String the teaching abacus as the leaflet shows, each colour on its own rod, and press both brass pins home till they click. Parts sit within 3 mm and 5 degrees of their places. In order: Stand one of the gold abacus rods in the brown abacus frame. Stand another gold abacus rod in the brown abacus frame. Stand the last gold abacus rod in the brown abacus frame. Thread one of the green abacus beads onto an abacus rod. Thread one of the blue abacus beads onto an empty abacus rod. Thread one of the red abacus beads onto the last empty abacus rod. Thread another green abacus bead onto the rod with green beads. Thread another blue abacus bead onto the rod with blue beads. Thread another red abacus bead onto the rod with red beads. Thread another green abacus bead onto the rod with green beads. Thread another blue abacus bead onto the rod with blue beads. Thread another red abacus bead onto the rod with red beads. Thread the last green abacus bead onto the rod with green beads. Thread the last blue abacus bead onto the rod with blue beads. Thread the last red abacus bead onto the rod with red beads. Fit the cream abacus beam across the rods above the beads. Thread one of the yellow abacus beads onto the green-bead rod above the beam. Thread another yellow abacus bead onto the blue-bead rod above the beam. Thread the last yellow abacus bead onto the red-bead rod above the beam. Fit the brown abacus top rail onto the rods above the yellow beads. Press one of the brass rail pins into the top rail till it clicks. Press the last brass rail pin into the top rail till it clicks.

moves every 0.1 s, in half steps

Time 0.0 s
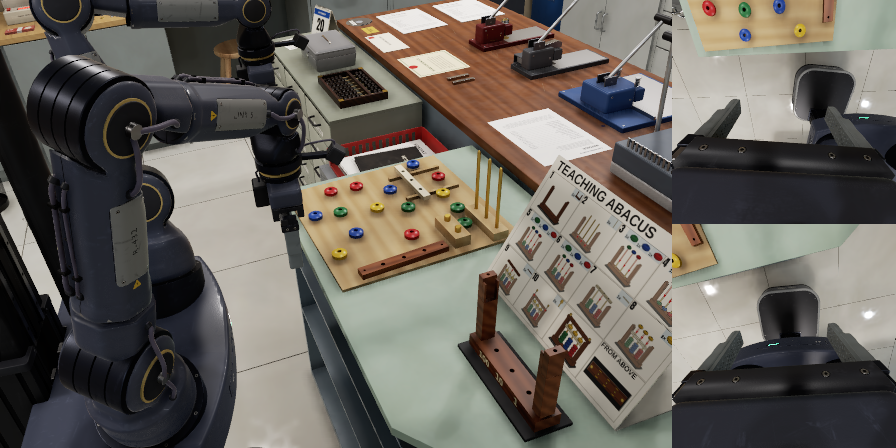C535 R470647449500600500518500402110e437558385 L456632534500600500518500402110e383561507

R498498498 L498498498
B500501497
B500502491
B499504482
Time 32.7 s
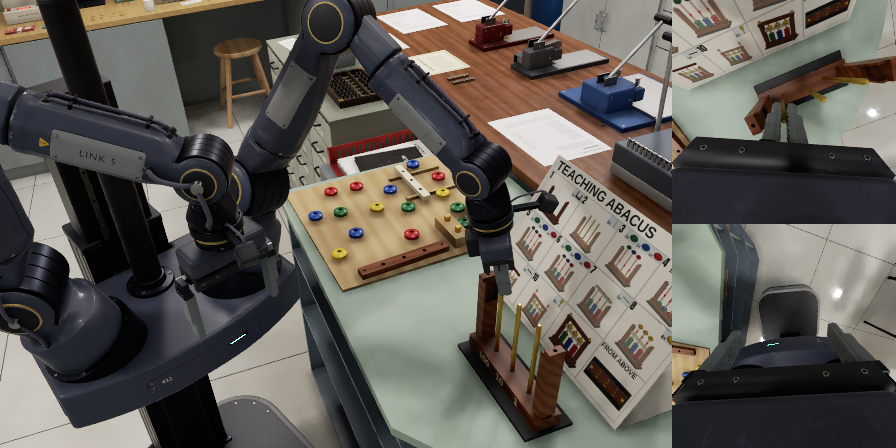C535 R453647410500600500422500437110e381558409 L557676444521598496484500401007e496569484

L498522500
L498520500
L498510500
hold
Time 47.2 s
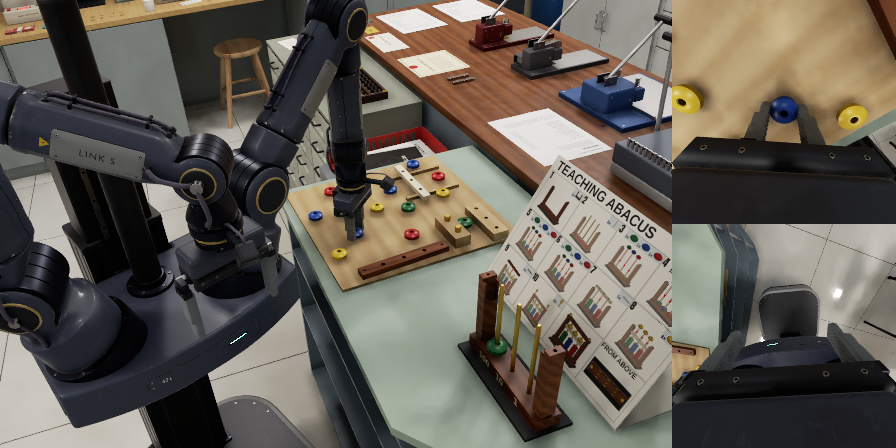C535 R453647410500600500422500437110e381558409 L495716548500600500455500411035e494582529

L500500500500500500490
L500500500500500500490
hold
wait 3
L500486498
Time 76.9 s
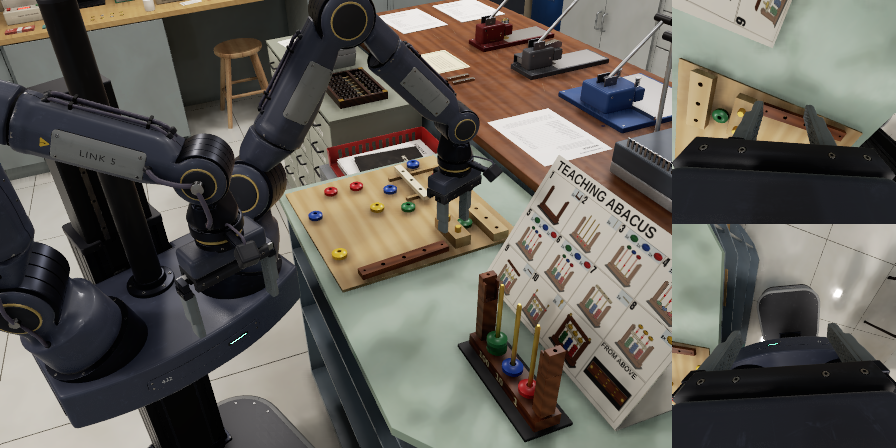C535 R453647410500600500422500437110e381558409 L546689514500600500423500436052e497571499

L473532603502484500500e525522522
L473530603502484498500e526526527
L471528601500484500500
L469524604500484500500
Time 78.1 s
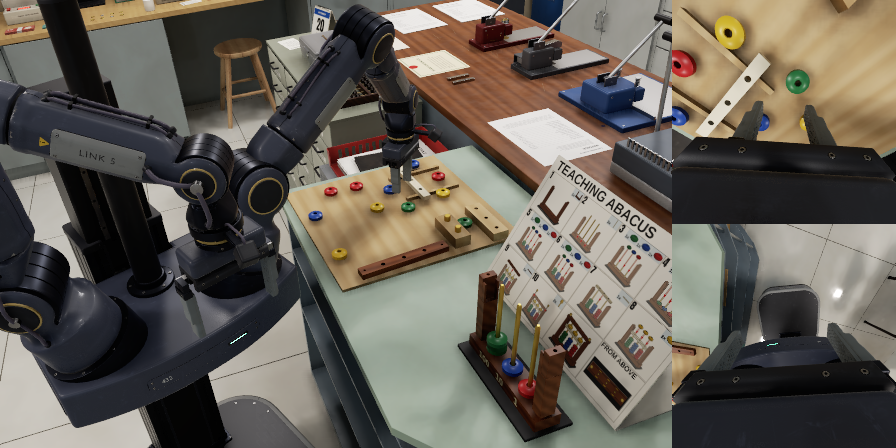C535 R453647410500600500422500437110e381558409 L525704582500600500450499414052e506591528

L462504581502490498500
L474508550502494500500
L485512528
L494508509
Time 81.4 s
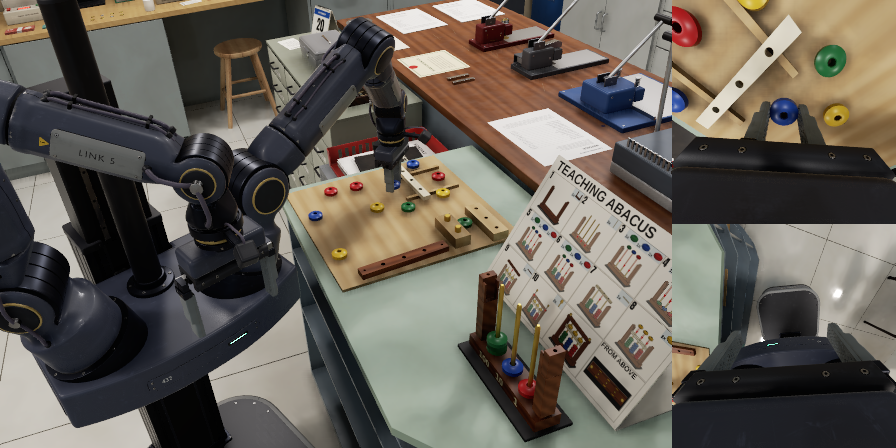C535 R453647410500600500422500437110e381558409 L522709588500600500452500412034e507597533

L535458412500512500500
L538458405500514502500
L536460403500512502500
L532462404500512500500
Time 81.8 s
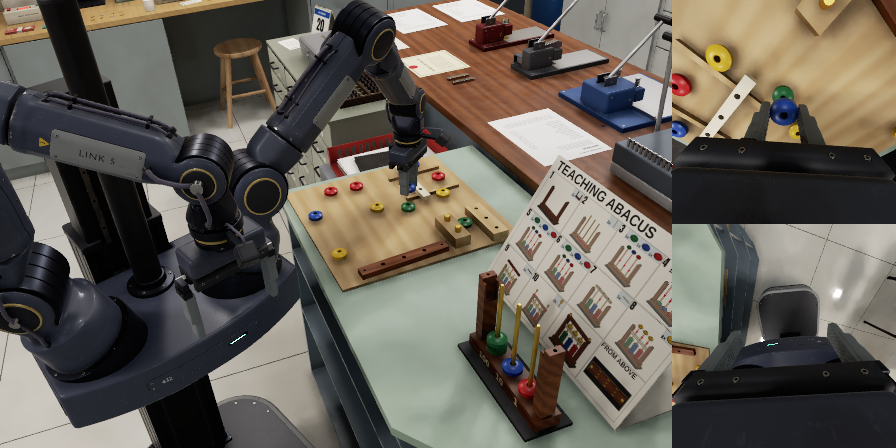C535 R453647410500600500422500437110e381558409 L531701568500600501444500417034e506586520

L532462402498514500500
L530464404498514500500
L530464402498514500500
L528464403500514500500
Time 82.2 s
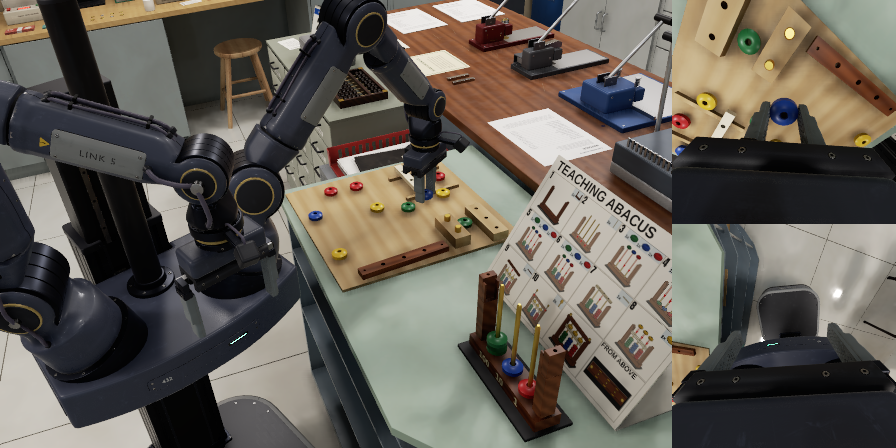C535 R453647410500600500422500437110e381558409 L538693547500600500436500423034e501576509

L528464401500516500500
L527466399500516500500
L524466401498516500500
L524466401498516500500
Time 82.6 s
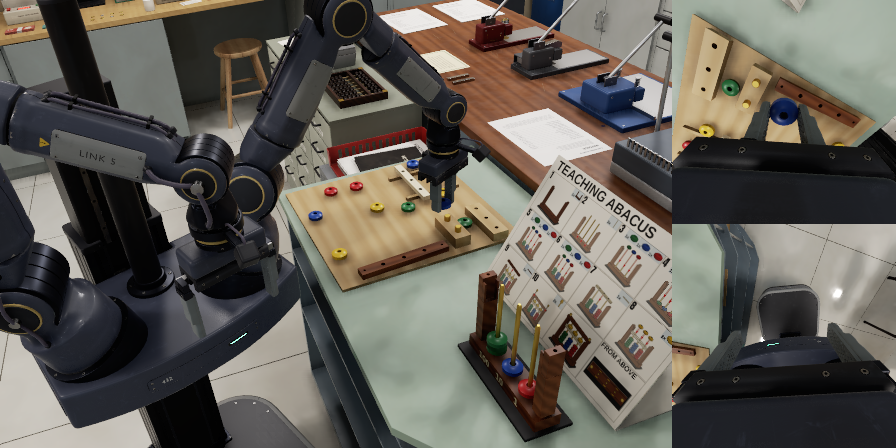C535 R453647410500600500422500437110e381558409 L544685525500600500427500432034e495570502

L522466400500514500500
L523466398500514500500
L520468400498516500500
L519468398498516500500
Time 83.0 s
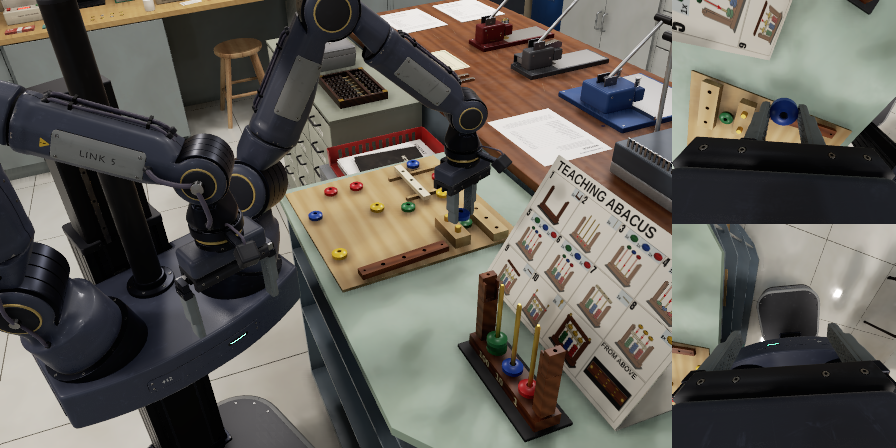C535 R453647410500600500422500437110e381558409 L550678502500600500420500441034e491568498

L519468398500516500500
L517470395500516500500
L515472397500514500500e507500467
L513470395498514500500e510502463
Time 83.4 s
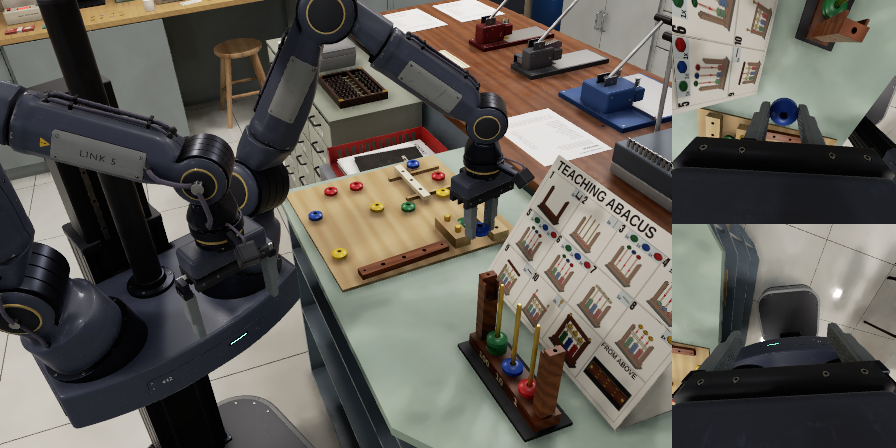C535 R453647410500600500422500437110e381558409 L554672480500600501413500450034e492567492

L513472395498514500500
L511474394500514500500
L511476392500514500500
L509480394500512500500
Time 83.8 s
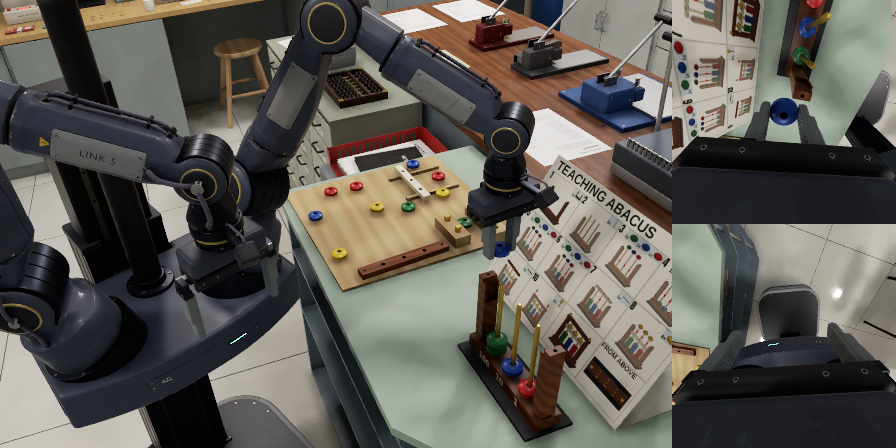C535 R453647410500600500422500437110e381558409 L558667456500600500408500460034e495569483

L507486396498512500500
L506496402498512500500
L504506414500510500500
L500518439
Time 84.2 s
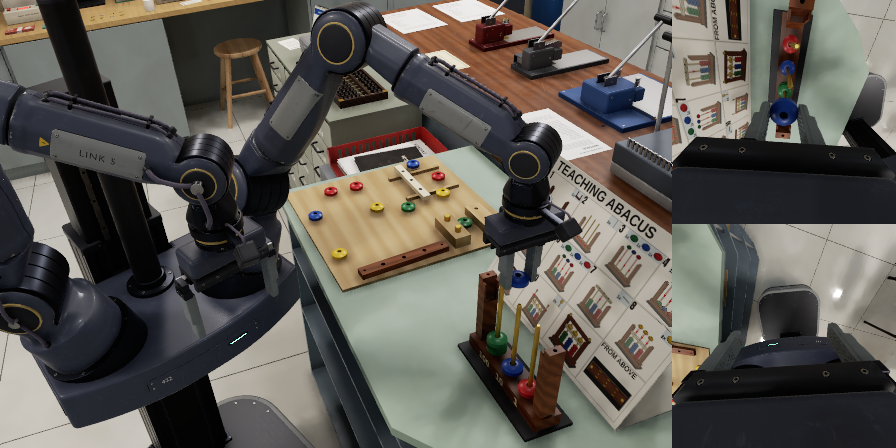C535 R453647410500600500422500437110e381558409 L560666435500600500405500468034e500574472

L498524473498504498500
L497516493
L498504500500500500500
hold
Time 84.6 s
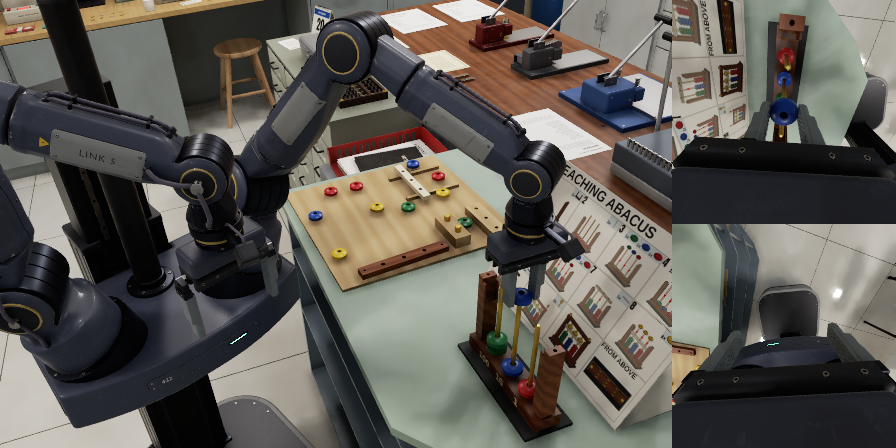C535 R453647410500600500422500437110e381558409 L560670431500600500405500469034e501576470

L498498502
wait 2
L496498501
hold
L496498501
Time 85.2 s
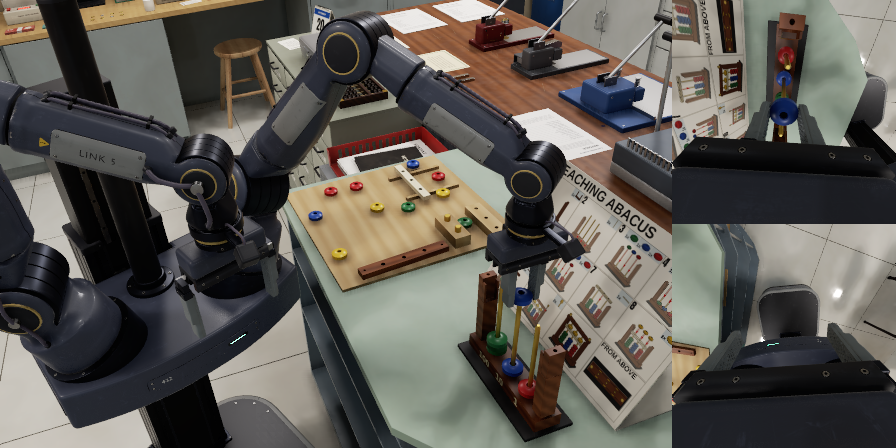C535 R453647410500600500422500437110e381558409 L560670431500600500405500469034e501575470

hold
hold
L498510502
L498524502
L498536502
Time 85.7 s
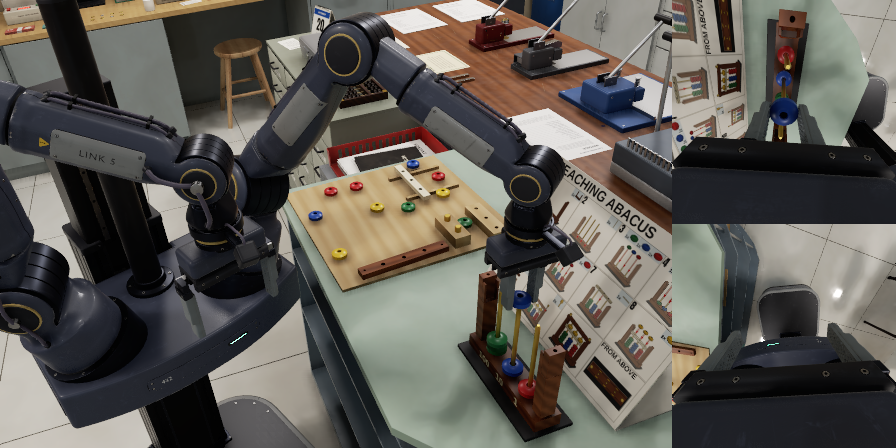C535 R453647410500600500422500437110e381558409 L559672432500600500405500469034e502576469

L498544500
L498562500
L498574502
L498564502
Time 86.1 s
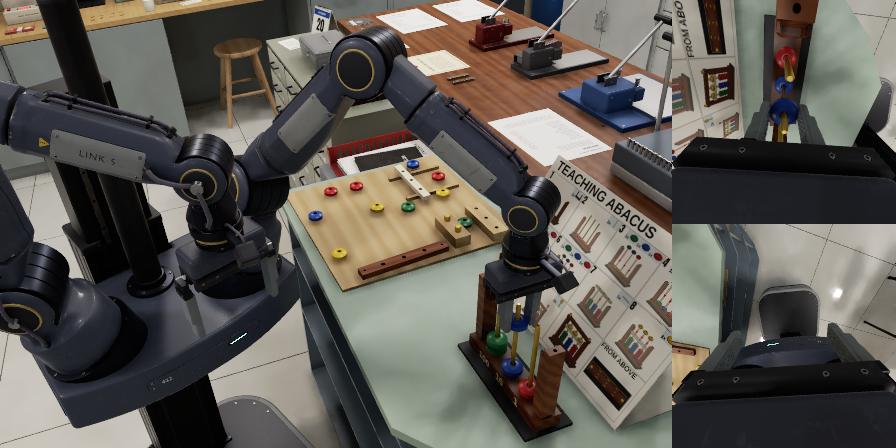C535 R453647410500600500422500437110e381558409 L560686432500600500405500469034e506581466

L498546502498500498517
L498524500
L498506500500500500500
hold
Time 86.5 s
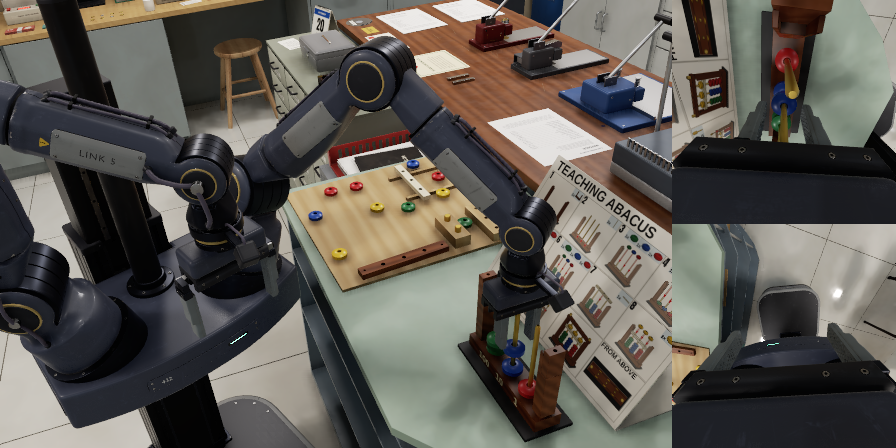C535 R453647410500600500422500437110e381558409 L560693432500600500405500469051e509584464

hold
hold
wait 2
L498476502
L498448502
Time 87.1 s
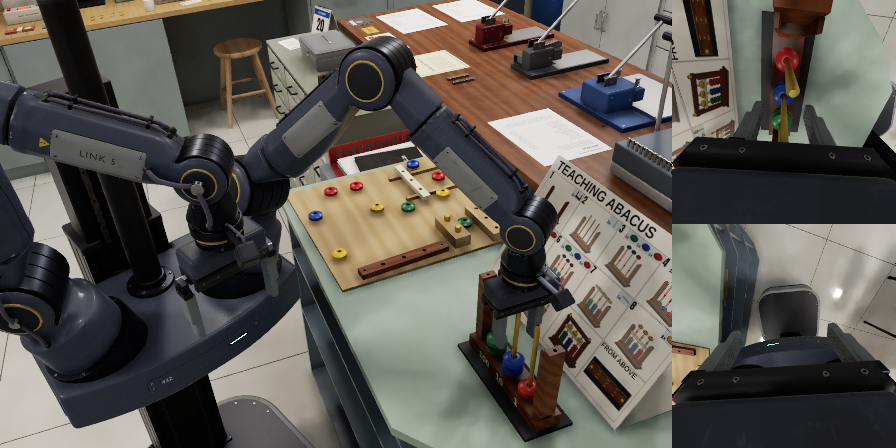C535 R453648410500600500422500437110e381558409 L560691432500600500405500469051e508583465

L498420502
L497404506500496500500
L498408526500492500500
L498420550500490500500
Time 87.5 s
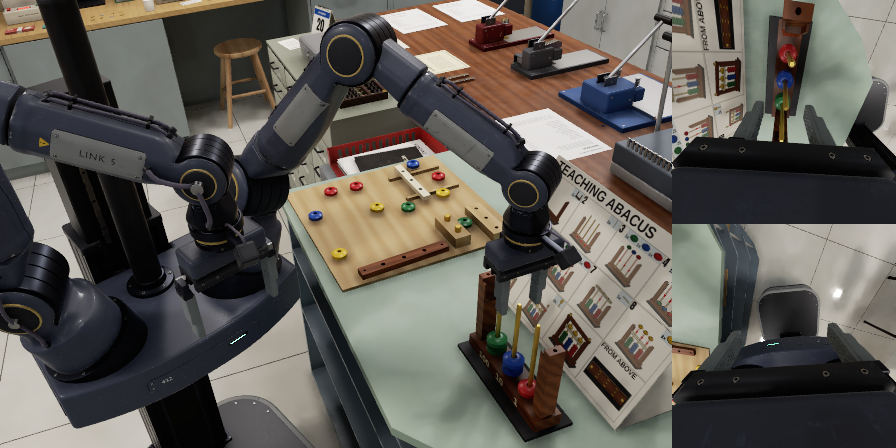C535 R453647410500600500422500437110e381558409 L560672434500600500406500466051e501575471

L495448578500488500500
L494470600500484500500
L491492608500484500500
L487504607500484500500
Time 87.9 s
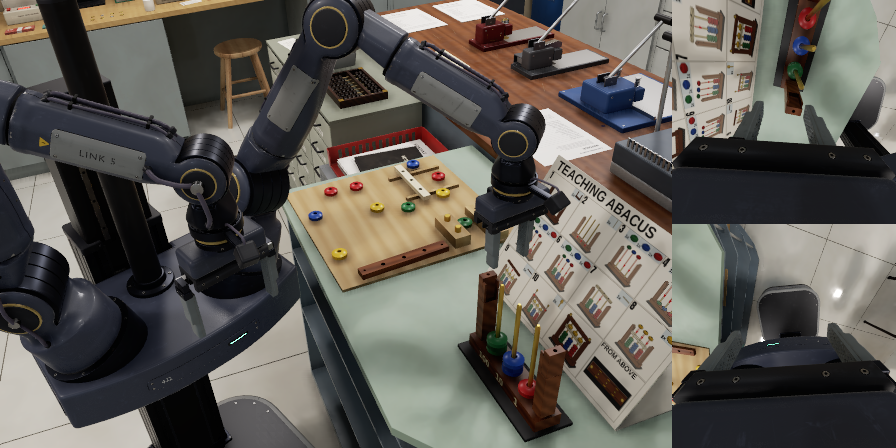C535 R453647410500600500422500437110e381558409 L559665454500600499410500456051e495569483

L484512609502484500500
L482516609502484500500
L478520608500482500500
L477520604500482500500
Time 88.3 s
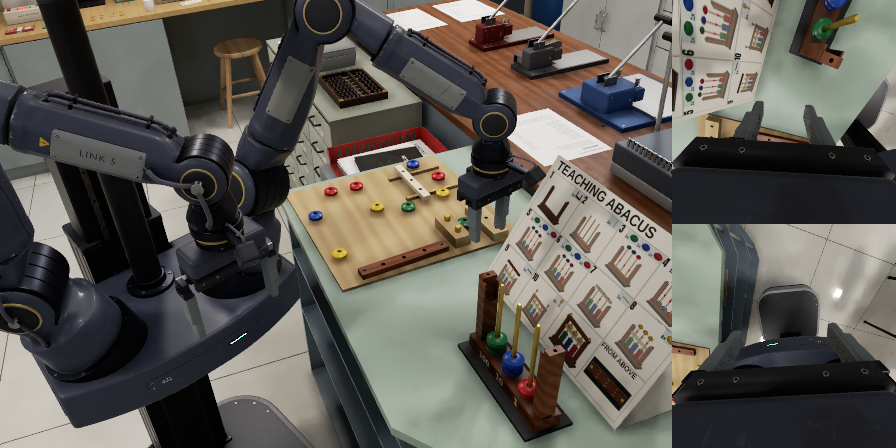C535 R453647410500600500422500437110e381558409 L555669478500600500416500445051e491567492

L475522605502482500500
L472524607502482500500
L471524603500482500500
L469524602500482500500
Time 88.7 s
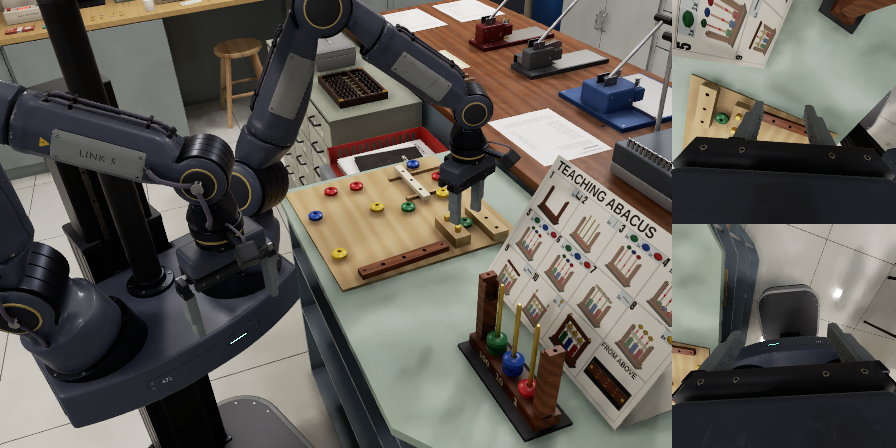C535 R453647410500600500422500437110e381558409 L549674501500600500425500434051e489566498

L465524604500482498500
L465524602500482498500
L461524601500482500500
L461524601502482500500
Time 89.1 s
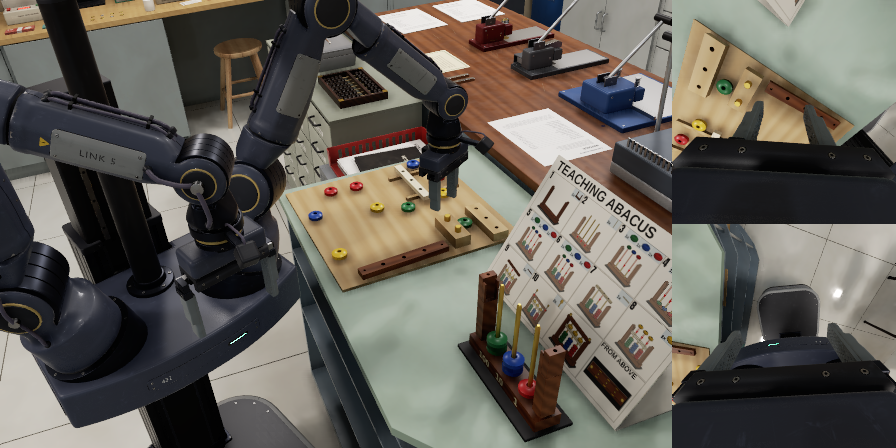C535 R453647410500600500422500437110e381558409 L542680523500600499435500424051e490567502

L460522599502482500500
L458522598500480500500
L455524600500480500500
L454524598502482500500
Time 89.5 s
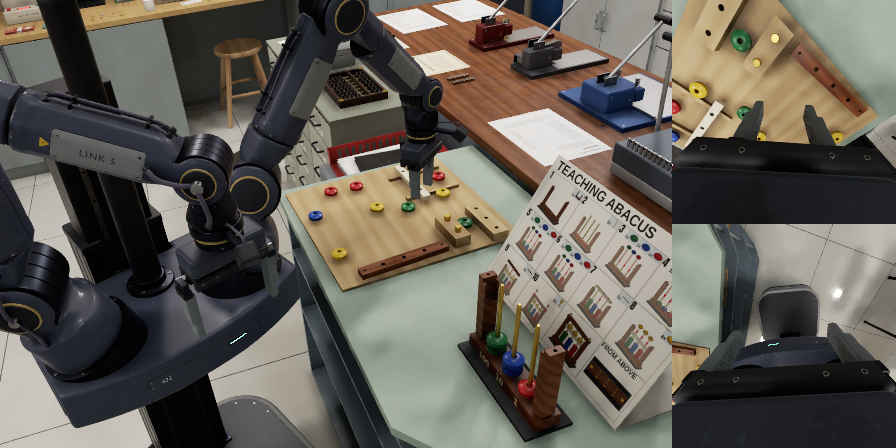C535 R453647410500600500422500437110e381558409 L533686545500600500446500416051e495571507

L450522597502482500500
L450520595500484498500e527532535
L448520593500484498500
L444522594500482500500
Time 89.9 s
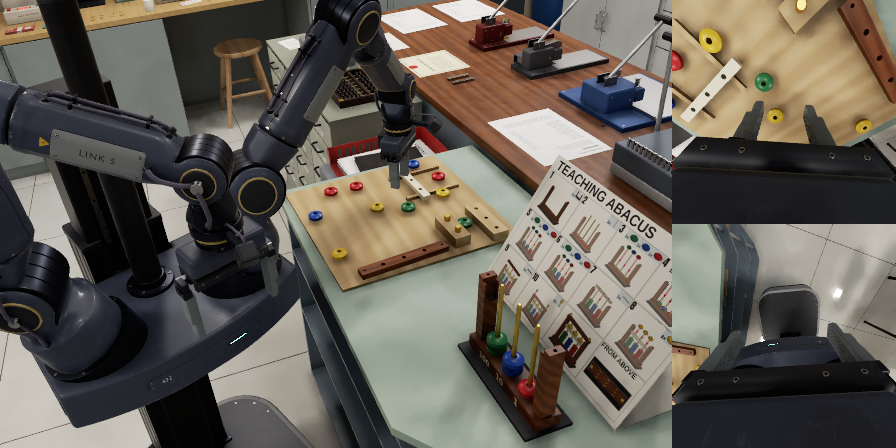C535 R453647410500600500422500437110e381558409 L522691566500600500458500409051e500578515

L442522594500482500500
L440522592502484500500
L437522591502486500500
L437522585500486500500
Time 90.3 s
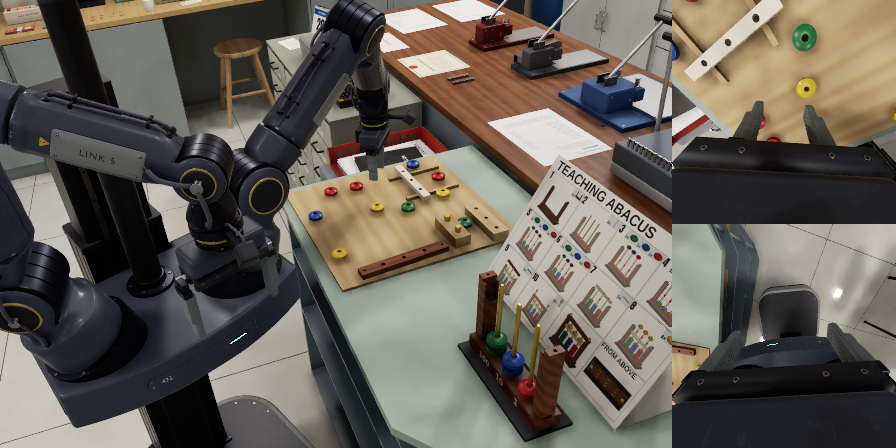C535 R453647410500600500422500437110e381558409 L510696586500600500469500405051e502587527

L436528583500486500500
L444534568500488500500
L462536545502492500500
L478532523502494498500
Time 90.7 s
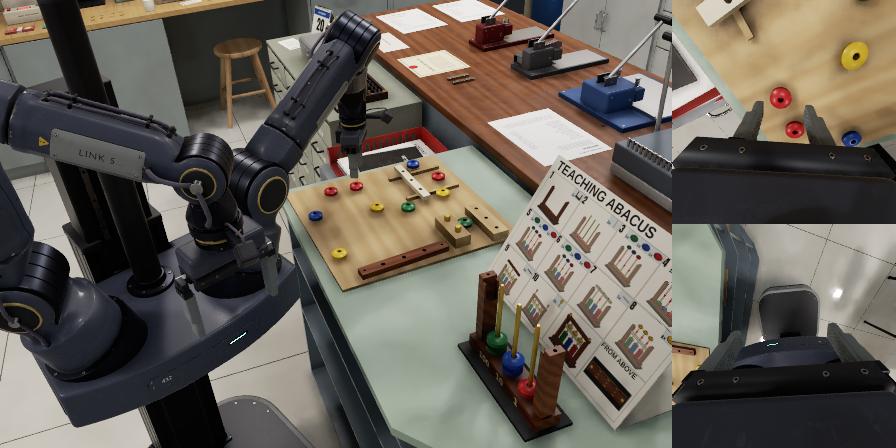C535 R453647411500600500422500437110e381558409 L498704601500600499478499402051e500597540

L491518507
L498504502
hold
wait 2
L498498498
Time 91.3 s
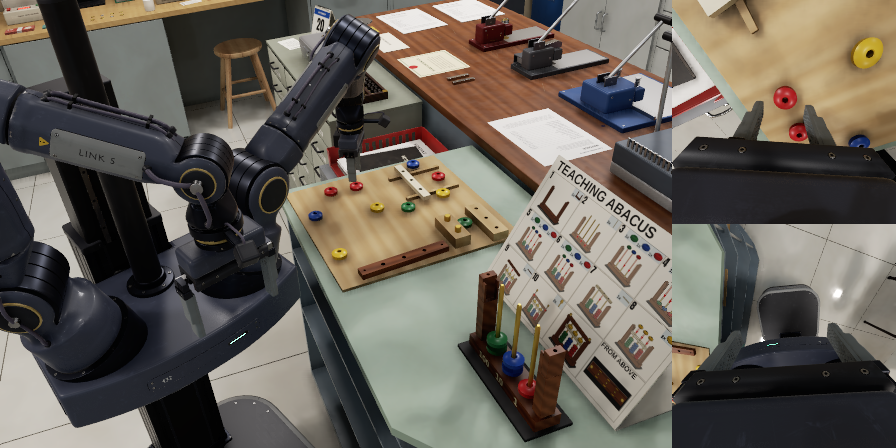C535 R453647410500600500422500437110e381558409 L497706602500600500479500402051e500599541

L501498496
hold
hold
hold
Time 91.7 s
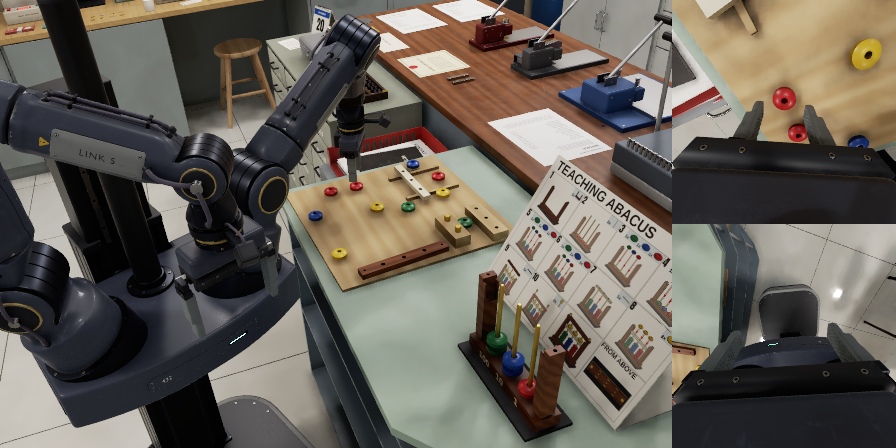C535 R453647410500600500422500437110e381558409 L497706602500600500479500402051e500598541

L498520498
L498540498
L498546498
L500536500500500500460
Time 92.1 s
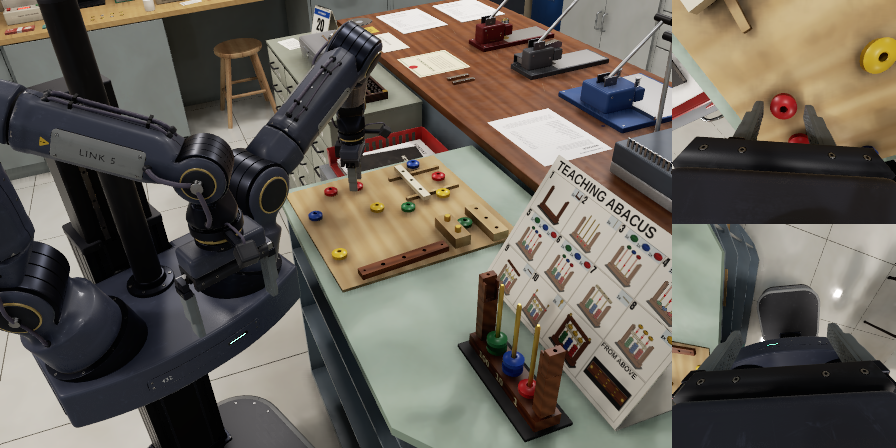C535 R453647411500600500422500437110e381558409 L497714602500600500479500402051e501602543

L500520500500500500460
L498508500500500500460
L498500500500500500460
L500500498500500500490
L500500498500500500490
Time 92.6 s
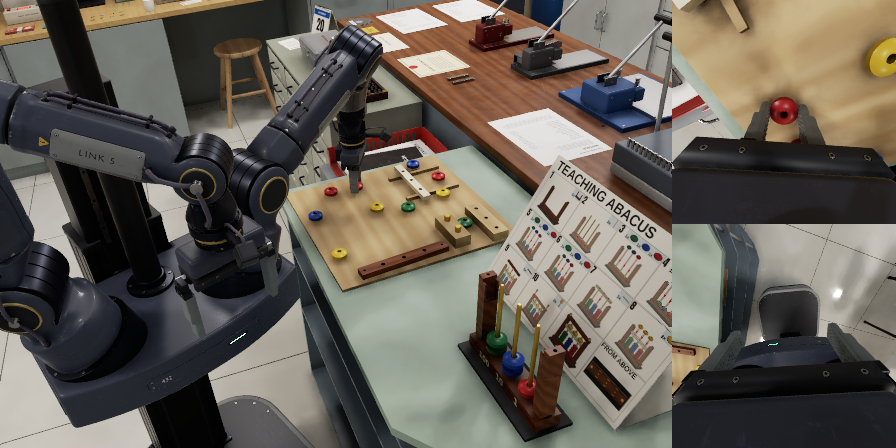C535 R453647410500600500422500437110e381558409 L497716602500600500479500402035e501605544

L500500498500500500490
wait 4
L498500500
hold
hold
L500486498
L505472493
